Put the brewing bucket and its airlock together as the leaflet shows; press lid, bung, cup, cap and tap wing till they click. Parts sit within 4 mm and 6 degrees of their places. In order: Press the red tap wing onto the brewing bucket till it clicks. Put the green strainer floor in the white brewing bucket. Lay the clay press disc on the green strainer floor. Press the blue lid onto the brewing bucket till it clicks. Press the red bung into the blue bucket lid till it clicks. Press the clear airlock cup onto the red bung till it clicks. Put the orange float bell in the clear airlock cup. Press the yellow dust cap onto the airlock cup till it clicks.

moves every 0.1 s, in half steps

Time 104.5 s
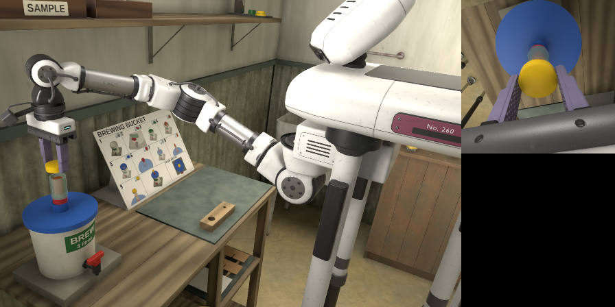C524 R403606447500600500413500549045e479571490

hold
R500512500
R499522502
R499524502
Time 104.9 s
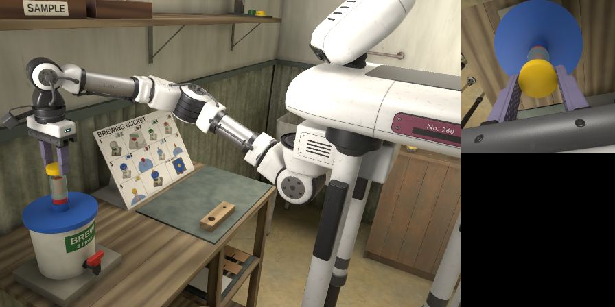C524 R403608447500600500413500549045e479572491

R500518500
R500516500
R500514500
R500510500
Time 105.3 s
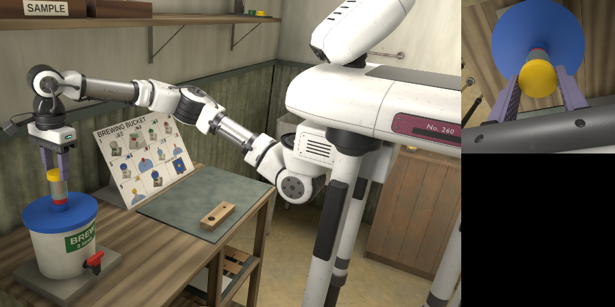C524 R403612448500600500413500549045e478574492

hold
hold
hold
R500512500
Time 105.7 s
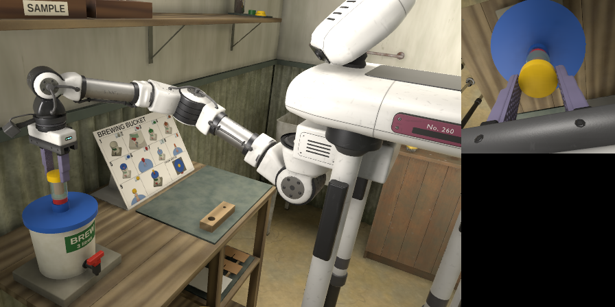C524 R403613448500600500413500549045e478574492

R500526500
R500532500
R500538500
R500540500
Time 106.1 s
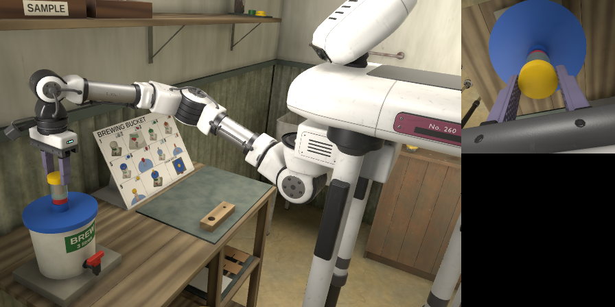C524 R403614448498600500413498549046e478575493

hold
hold
hold
R500518500
R500510500
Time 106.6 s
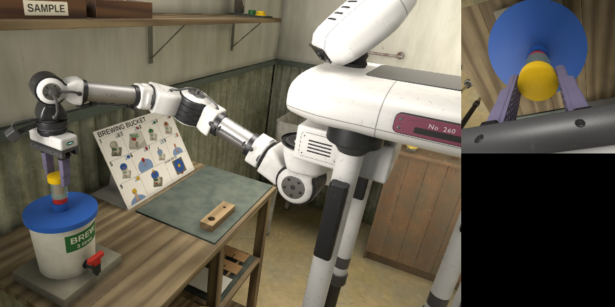C524 R403615448499600500413499549044e478576494

R500502500
R500496500
hold
hold
R500494500501500498520
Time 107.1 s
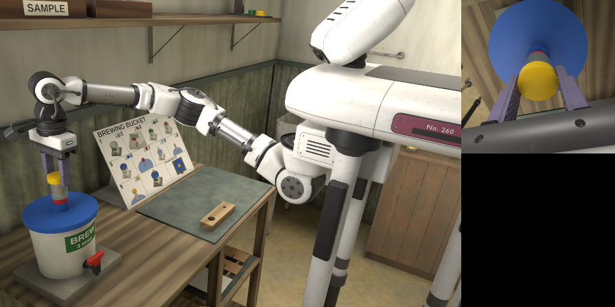C524 R403615448499600500413500548044e478575493

hold
hold
hold
R501500498
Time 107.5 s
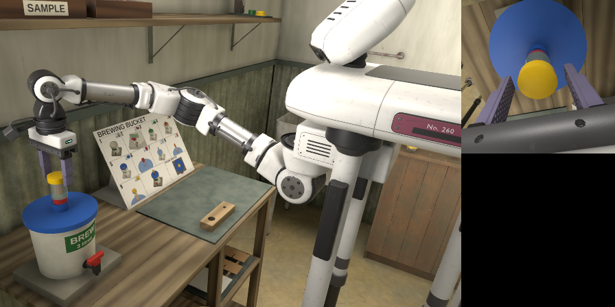C524 R403614448500600500413500549064e478575493

hold
R502498501500500500540
R502482501500500500540
R501464498500500500532
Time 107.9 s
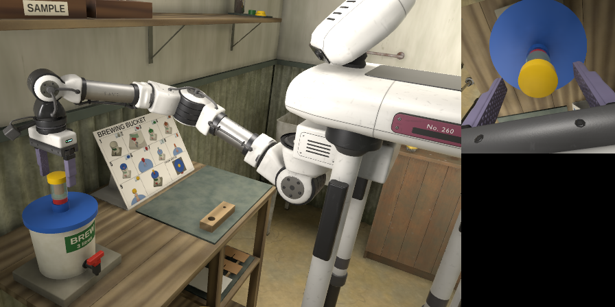C524 R403613448500600500413500549093e478574493

R504450483
R509446466
R515458443
R520474427
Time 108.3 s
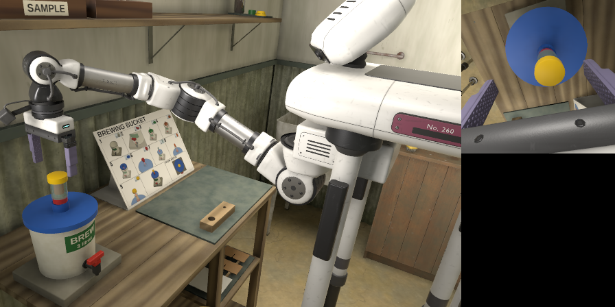C524 R404604443500600500413500549110e478570487

R521484422
R520488429
R515492446
R510496465
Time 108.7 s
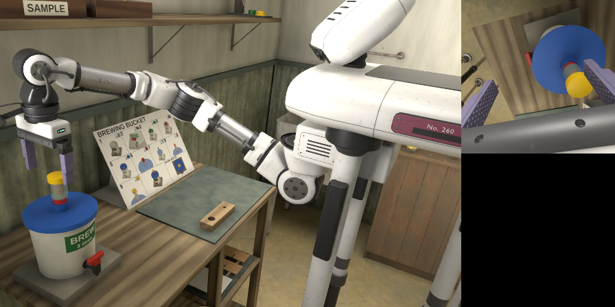C524 R409600426500600501413500548110e476568480

R504498483
hold
R500500500
hold
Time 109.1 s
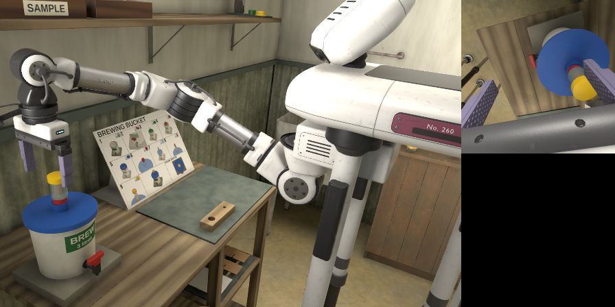C524 R410600424500600500413500549110e476567478

hold
hold
hold
hold
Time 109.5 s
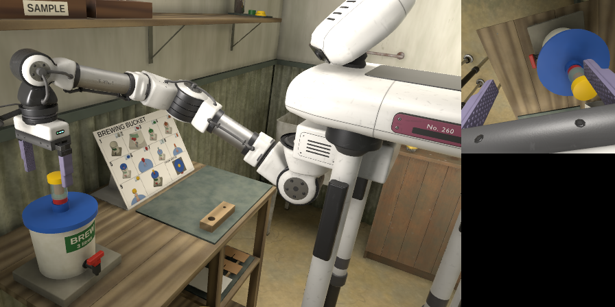C524 R410600424500600500413500549110e476567478

hold
hold
hold
hold
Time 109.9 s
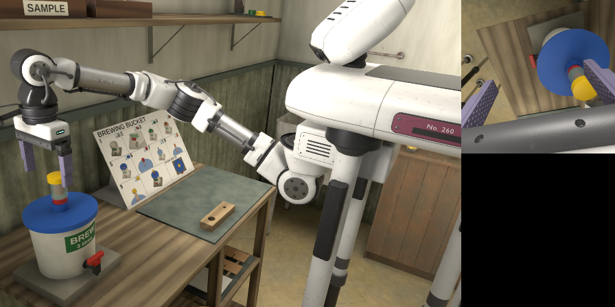C524 R410600424500600500413500549110e476567478

done
